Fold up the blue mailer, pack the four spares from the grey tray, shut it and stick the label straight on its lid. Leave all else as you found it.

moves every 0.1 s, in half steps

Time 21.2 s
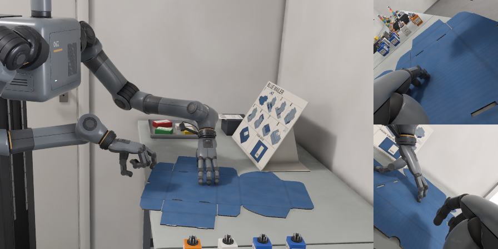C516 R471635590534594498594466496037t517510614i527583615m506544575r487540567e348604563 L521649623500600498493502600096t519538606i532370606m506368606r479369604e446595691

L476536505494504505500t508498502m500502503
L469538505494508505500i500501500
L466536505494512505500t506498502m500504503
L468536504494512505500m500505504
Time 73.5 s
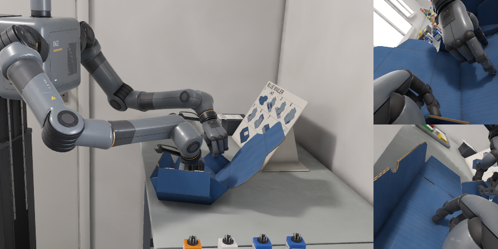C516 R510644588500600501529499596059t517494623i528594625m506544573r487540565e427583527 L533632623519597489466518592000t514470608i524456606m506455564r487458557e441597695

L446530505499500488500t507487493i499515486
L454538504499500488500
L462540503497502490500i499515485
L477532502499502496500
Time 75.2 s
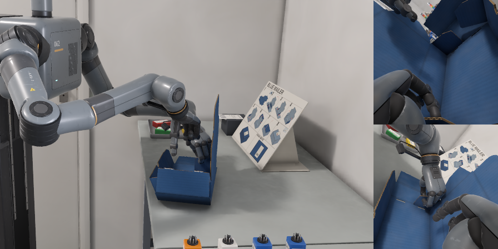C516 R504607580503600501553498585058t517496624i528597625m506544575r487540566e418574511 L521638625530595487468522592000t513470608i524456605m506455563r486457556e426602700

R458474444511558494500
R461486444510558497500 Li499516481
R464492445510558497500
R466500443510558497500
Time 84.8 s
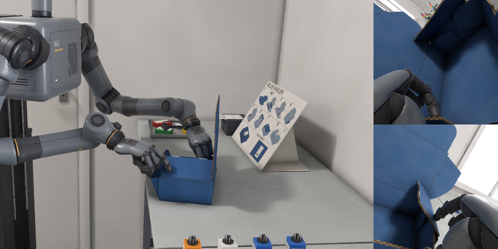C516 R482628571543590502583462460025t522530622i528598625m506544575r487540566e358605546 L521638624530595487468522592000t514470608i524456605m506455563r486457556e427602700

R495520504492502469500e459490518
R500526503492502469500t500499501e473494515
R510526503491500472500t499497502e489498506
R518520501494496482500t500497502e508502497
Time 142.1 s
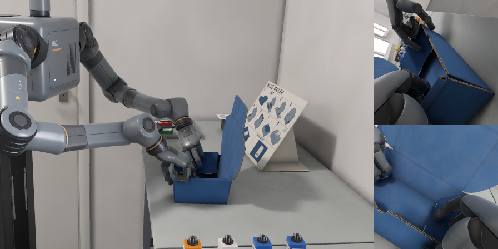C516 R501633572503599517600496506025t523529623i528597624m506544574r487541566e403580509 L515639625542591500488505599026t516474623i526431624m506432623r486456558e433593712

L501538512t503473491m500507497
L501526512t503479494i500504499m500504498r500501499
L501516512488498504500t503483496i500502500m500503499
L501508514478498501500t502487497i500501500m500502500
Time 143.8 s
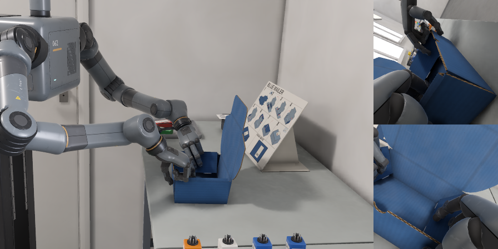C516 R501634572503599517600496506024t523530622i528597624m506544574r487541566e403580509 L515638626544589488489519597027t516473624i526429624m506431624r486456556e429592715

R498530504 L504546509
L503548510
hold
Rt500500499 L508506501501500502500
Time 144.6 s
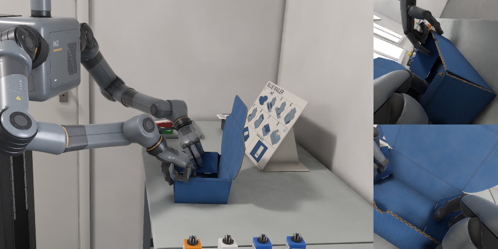C516 R501634572504599516600495506025t523529622i528597624m506544573r487540566e403580509 L515638626544589488489519598027t517473623i526428625m506431624r486457557e429592715

Rt500502500 Lt501490498i500502499
L506512501t502480494i499507498m500507498r500501501
Rt500502500 L507518500t503469488i499513496m500513495
L506524501t504465486i499514497m500514495
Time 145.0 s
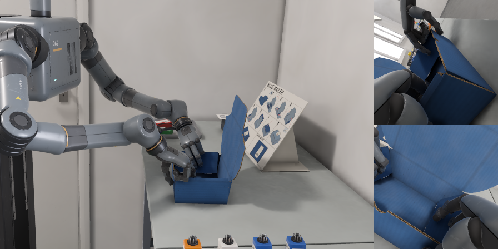C516 R501634572504599516600495506024t523530622i528597624m506544573r487540566e403580509 L516638626545589488489519598025t517473623i526431624m506432623r486457557e429592715

Rt500500501 L506530501t504464485i499512497r500501500
L506534498i499509497
L506540501t505465486i499510497m500510496
Rt500500499 L506544501r500501500
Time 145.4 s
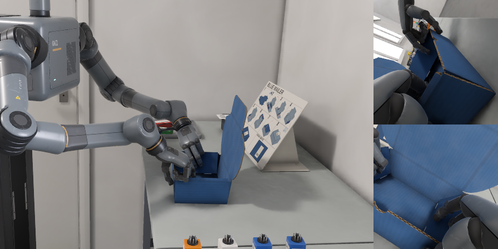C516 R501634572503599516600495506025t523530623i528597624m506544574r487541566e403580509 L516638626546588489489518598019t516472623i525436623m506436622r486456557e429593715

L506546501
L509506498500500503500
hold
hold
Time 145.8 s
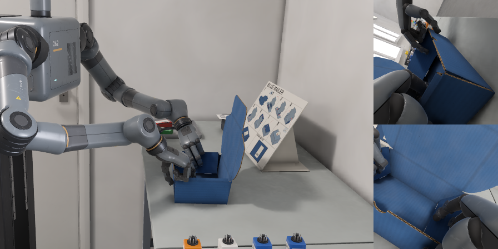C516 R501634572503599516600495506025t523529622i528597624m506544573r487540566e403580509 L516638626545589491490516598018t516471623i525435623m506436623r486456557e430592715

Rt500501500
R495530504 L506508498m500510495
L506510498
R496530505503498508500 L506516498
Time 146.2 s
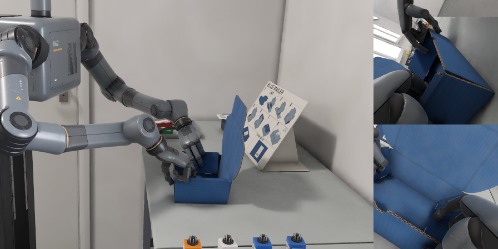C516 R501634572504599516600495506024t523530622i528597624m506544573r487540566e403580509 L516638626545589490490517598018t516471623i525435623m506436623r486456557e430592715

L506522498
Rt500501499 L506528498
L506532498
Rt500499500 L504538499
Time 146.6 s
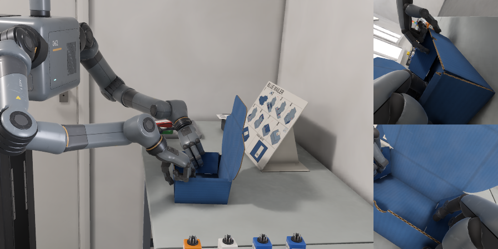C516 R501634572503599516600496506024t523530622i528597624m506544574r487541566e403580509 L516638626546588490490517598018t517471623i525436623m506437623r486456557e430592715

R498532504 L505542496497500502500
Rt500500501 L506544498
R498532504 L504546499
hold
hold
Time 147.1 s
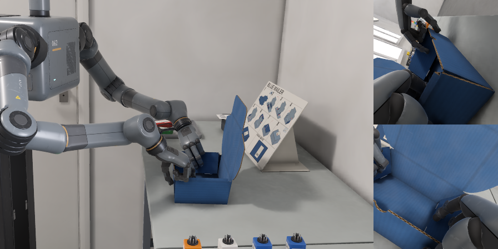C516 R501634572503599516600496506024t523530623i528597624m506545574r487541567e403580509 L516638626547588490490517598018t517471623i525436623m506437622r486456556e430593715

Lt504468487i499507498m500508497
Lt503475491i500504499m500505498
Lt502481494i500501500m500502499
Lt501484495i500499500m500501499
Lt501486496i500498500m500499500
L504548499t501487497i500498500
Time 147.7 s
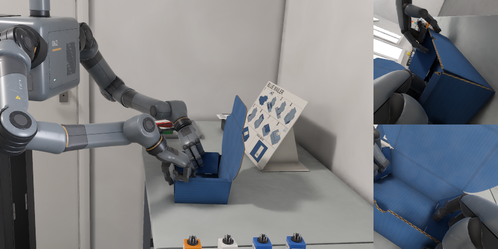C516 R501634572503599516600496506025t523530623i528597624m506545574r487541567e403580509 L516638626547587490490517598021t517472623i525434623m506436622r486457556e430593715

Lt501488498m500499501
Lt501489498i500499501
Lt501489498i500499501
Lt501489498i500499500m500499500
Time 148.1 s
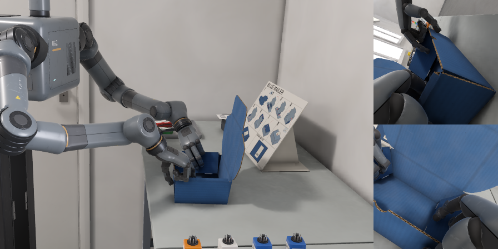C516 R501634572503599516600496506025t523530623i528597624m506545574r487541567e403580509 L517638626548587489490518598025t517474623i525432624m506434623r486457555e430593714

hold
R498532504 Lt501489498
hold
L501544502t501487497i500501500m500501500
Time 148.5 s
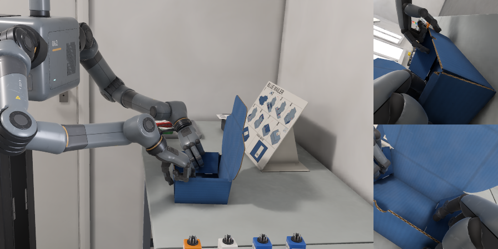C516 R501634572503599516600496506025t523530623i528597624m506545574r487541567e403580509 L517638625548587489490518598026t517474624i526431624m506433623r486457555e430593714

L500530503502498509500t502476493i500506499m500506498r500501503
L500512503504498509500t504465487i499512497m500512496
L500508500506498508500t505464485i499513496m500512495
Rt500500499 L499506498508498507500t505464484i499512496m500512495r500500501
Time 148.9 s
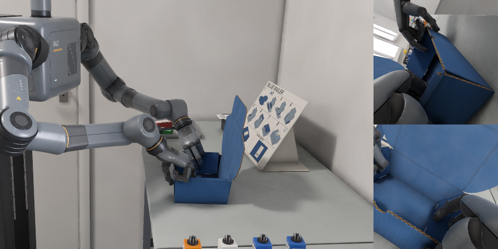C516 R501634572503599516600496506024t523530623i528597624m506544573r487540566e403580509 L516638626545589494489513599017t516470623i525437623m506437622r486457556e430593714

R495530504 Lt505464484i499510497m500512495
Rt500500498
L500504497498500504500
hold
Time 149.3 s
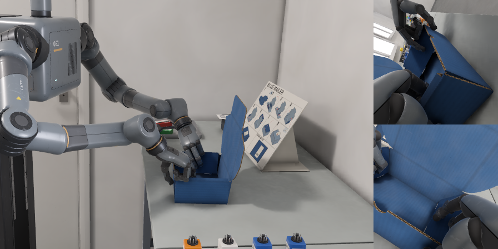C516 R501634572503599516600496506025t523529621i528597624m506544573r487540566e403580509 L516638626545589497488509599014t516469623i525438623m506439622r486456556e431593714

Rt500501501 L502504496t506465484r500501500
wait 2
Rt500501501
hold
Rt500502501
Rt500502500 L502504496
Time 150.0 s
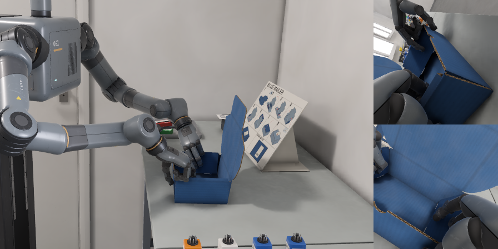C516 R501634572503599516600496506025t523530623i528597624m506544573r487540566e403580509 L516638626544590497488509599014t516469623i525438623m506439622r486457556e431593714

hold
Rt500500499
hold
R495528504 L501504494
L501510494
Rt500501499 L502514496
L502520496t506464483i499507497
L502526496m500509496
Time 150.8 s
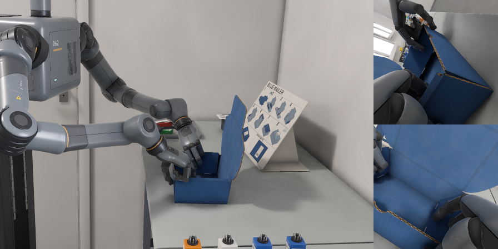C516 R501634572503599516600496506025t523530622i528597624m506544574r487540566e403580509 L516639626545589497488509599014t516469623i525439623m506439622r486457556e431593713

R498530504 L500532497
L500538497t505465484i499508497m500510495
Rt500500501 L500542497
L500544497
Lm500509496
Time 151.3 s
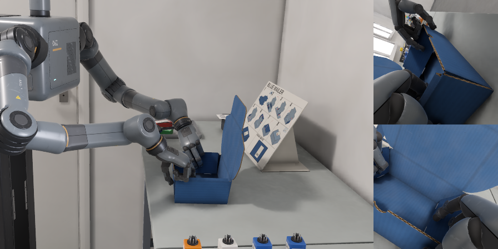C516 R501634572503599516600496506025t523530623i528597624m506544574r487541566e403580509 L516639626546589497488509599013t516470623i525440622m506440622r486457555e431593713

L509506498501500502500
hold
hold
Rt500501499
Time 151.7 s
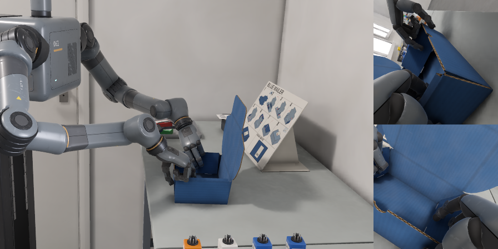C516 R501634572503599516600496506025t523530623i528597624m506544573r487540566e403580509 L517639626546589499489507599013t516469623i525440622m506440622r486457556e432593713

R495530504t500501498 L505506496
L505508496t505469487i500506498m500508496
L505514496t504475490i500503499m500505497
Rt500501500 L505518496t503479493i500501500m500503499
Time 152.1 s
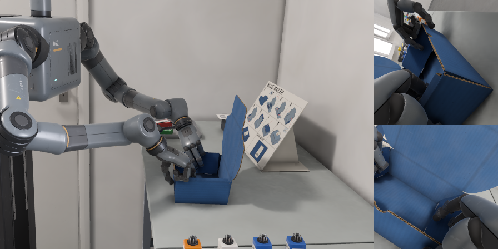C516 R501634572503599516600496506024t523530621i528597624m506544573r487540566e403580509 L517639626546589499489507599013t516469623i525439622m506440622r486457556e432593713

Rt500502501 L503524498t502481494i500500501m500502499
Rt501505500 L503530498t502483495i500499500m500501499
Rt501506500 L504536499t502484496i500499500m500501500
L504540499t502485496i500498500m500500501
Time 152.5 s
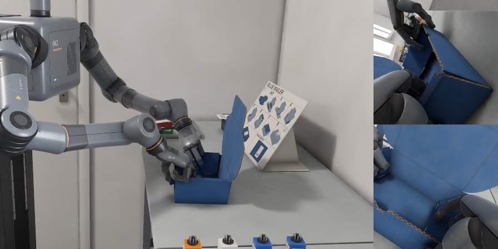C516 R501634572503599516600496506023t523531622i528597624m506544574r487541567e403580509 L517639626547588498489508599016t516470624i525438623m506439622r486457555e432593713

Rt500498500 L503544500t502486496
Rt500495500 L503544500
Rt499494500 Lt501486496m500500499
Rt500497500 L503544500t501486497
